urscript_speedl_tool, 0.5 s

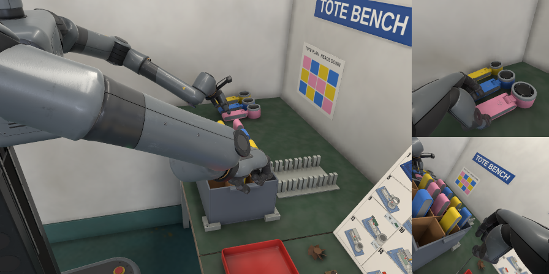R 100 439 551, 27 94 22, 74 -35 58, 18, tips 17 29 123, 25 64 124, 6 64 124, -13 41 66. L 86 569 1234, 50 86 8, 16 0 -99, 44, tips 17 -16 124, 26 -77 125, 6 -77 124, -13 -40 66. Base. Camera 1403, 0 50 87, 100 1 0

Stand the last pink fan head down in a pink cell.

speedl(in_tool([0.000, 0.000, 0.000, 0.00, 0.00, 0.00]), a=5) # right
rq_move(207) # right
set_thumb([0.000, 0.000, 0.000]) # right
set_index([0.000, 0.000, 0.000]) # right
set_middle([0.000, 0.000, 0.000]) # right
set_ring([0.000, 0.000, 0.000]) # right
speedl(in_tool([-0.028, 0.009, 0.050, 0.02, 0.00, -0.05]), a=5) # left
rq_move(137) # left
set_thumb([0.000, 0.000, 0.000]) # left
set_index([0.000, 0.000, 0.000]) # left
set_middle([0.000, 0.000, 0.000]) # left
set_ring([0.000, 0.000, 0.000]) # left
set_base([0.000, 0.000, 0.000])
